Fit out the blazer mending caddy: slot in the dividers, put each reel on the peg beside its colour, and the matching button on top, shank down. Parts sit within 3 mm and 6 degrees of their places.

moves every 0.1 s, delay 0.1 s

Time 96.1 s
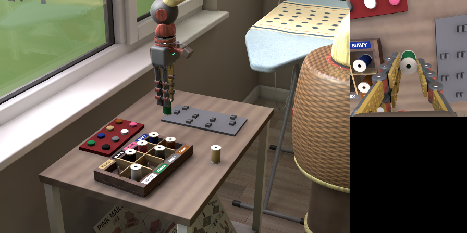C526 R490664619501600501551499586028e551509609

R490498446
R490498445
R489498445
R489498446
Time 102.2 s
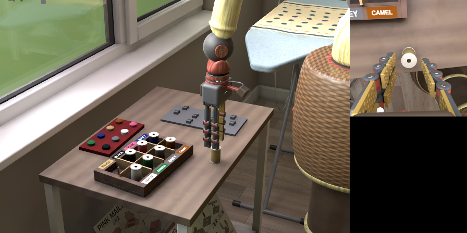C526 R528676582500600500551500586044e559508587

R501504501
R501509501
R501511501
R501508501500500500477
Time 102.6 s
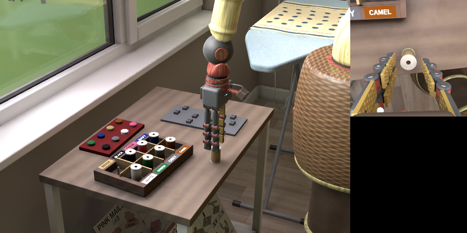C526 R528680583500600500551500586044e557511587

R501505500
R501503500
R501501500
hold
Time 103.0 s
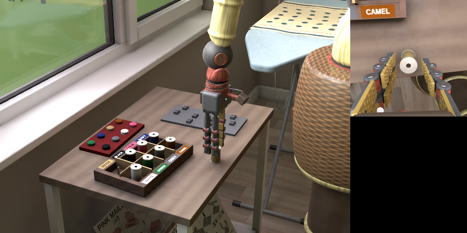C526 R528682583500600500551500586042e556512587

hold
hold
hold
hold
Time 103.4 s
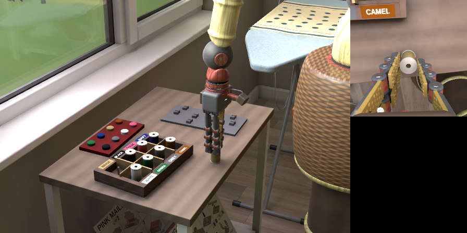C526 R528682583500600500551500586028e556512587

R500488500500500500492
R497477499
R485467495
R473465491500500500500
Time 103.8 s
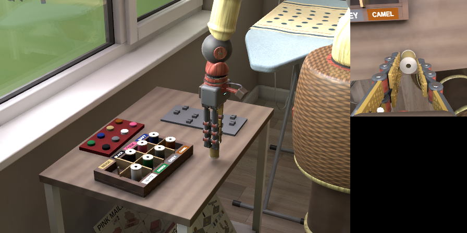C526 R525674582500600500551500586028e560506587

R461470487
R453479484
R450488483
R449492483
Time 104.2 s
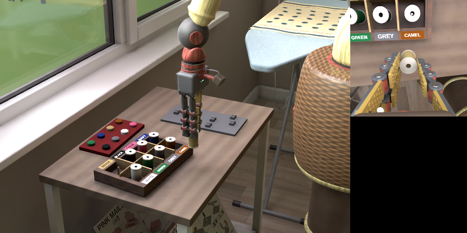C526 R506665575501600500551499586028e558505584

R449495483
R450496483
R450498483
R449498483
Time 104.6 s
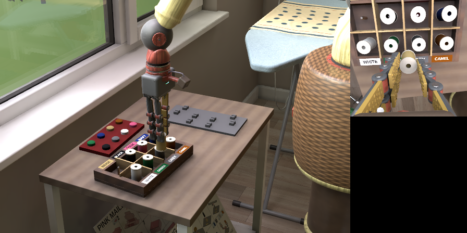C526 R483664567501600500551499586028e548514581

R450500483
R453502484
R463506487
R475510491
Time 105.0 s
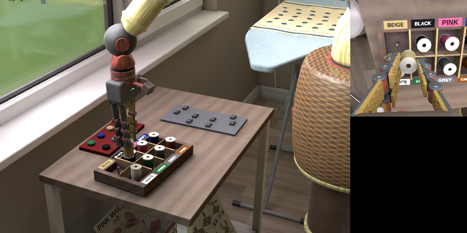C526 R463666560501600500551499586028e539526577

R488511496
R498508499
hold
R502499501
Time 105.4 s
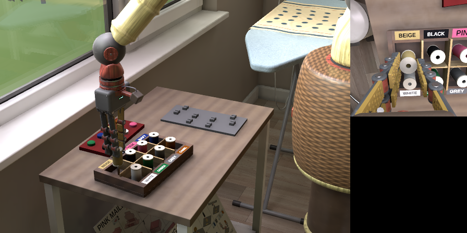C526 R459670559500600500551500586028e537530576

hold
hold
R501500500
R501503500
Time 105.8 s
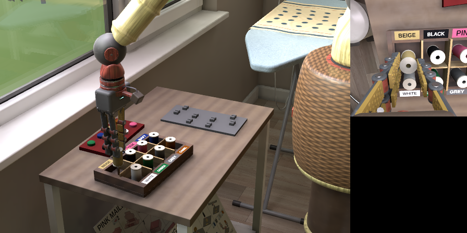C526 R459670559500600500551500586028e536531576

R502507500
R502511500
R502513500
R502513500
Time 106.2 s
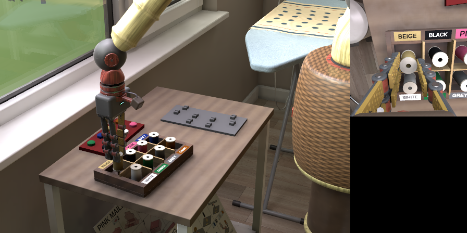C526 R459675559500600500551500586028e535534576

R501509500
R501506501
R501502501
hold
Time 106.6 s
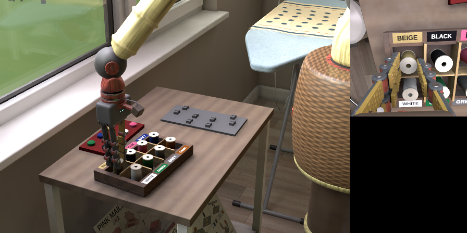C526 R459679559500600500551500586028e534537576

hold
R502498500500500500516
hold
hold
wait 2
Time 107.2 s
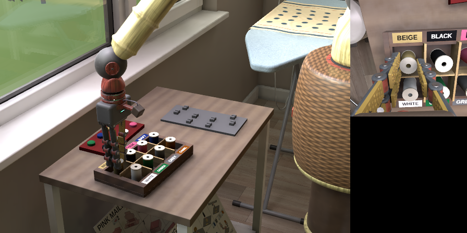C526 R459679559500600500551500586030e534537576

hold
R501498501
hold
hold
R501498500
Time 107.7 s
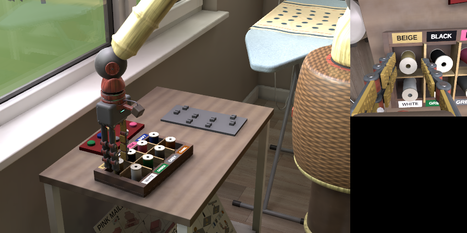C526 R459679559500600500551500586044e534537576

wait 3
R501490501
R501483502500500500493
R498483509
R496490519
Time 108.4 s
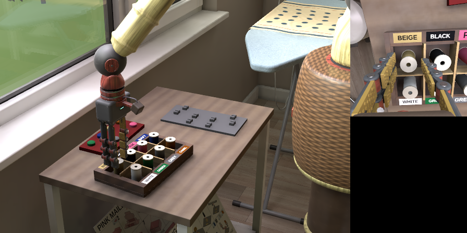C526 R459675559500600500551500586044e535534577

R490495532
R485498543
R483499549
R484499549
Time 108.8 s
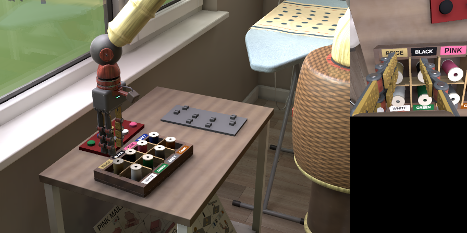C526 R453674574501600500551500586037e532536586

R485503547
R487509543
R491514532
R494515520
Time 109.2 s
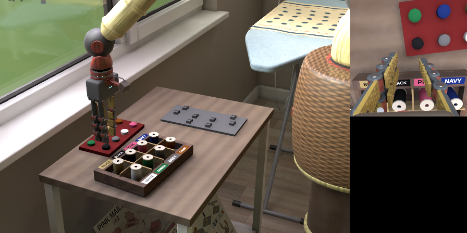C526 R446677594501600499551500586037e528543596

R498513509
R500508502
hold
R502499500
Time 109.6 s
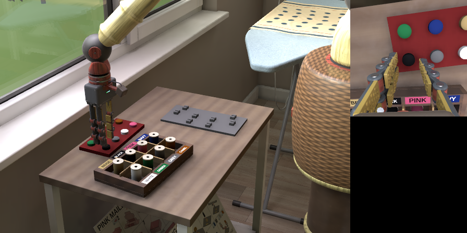C526 R445683597501600500551500586037e527547597

hold
hold
R501502501
R502507501
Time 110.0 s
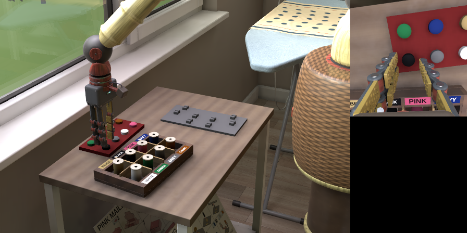C526 R445683597500600500551500586037e527547597

R502509500
R501508500500500501480
R501505500
R502503501
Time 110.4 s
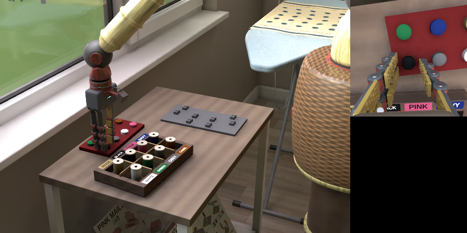C526 R445687597500600500551500586037e526550597

hold
R502499500
hold
hold
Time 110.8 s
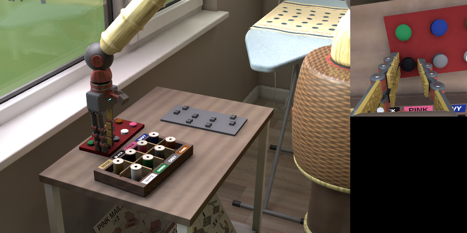C526 R445688597500600500551500586024e526550597

hold
hold
R501489500500500500492
R503478499
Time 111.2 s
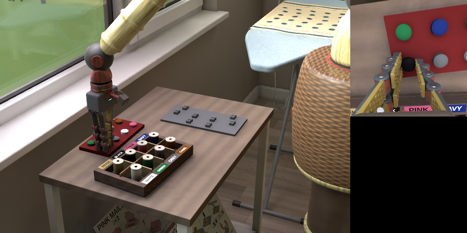C526 R445688597500600500551500586023e526549597

R509468491
R517465481
R524470472
R530480466
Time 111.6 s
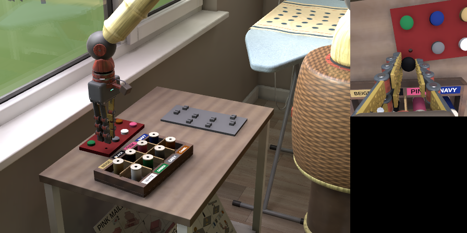C526 R450675592499600500551500586023e532535593

R532489463
R530492465
R525495473
R519498481
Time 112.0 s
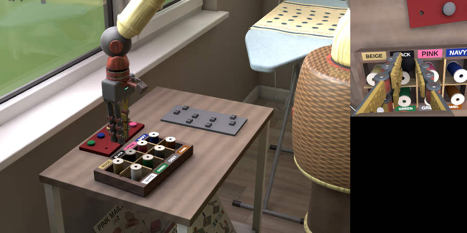C526 R463671576499600501551500586023e538527585

R511499488
R506501495
R503500498
hold
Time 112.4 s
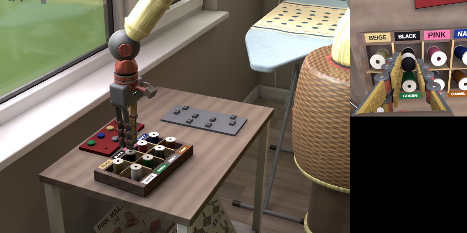C526 R467672572500600500551500586023e539526583

hold
hold
R501500501
R501502501
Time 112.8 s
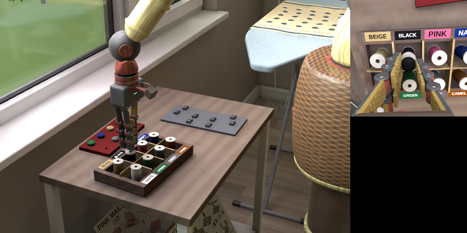C526 R467672571500600500551500586023e539526583

R501505500
R501507500
R501507500
R501504501
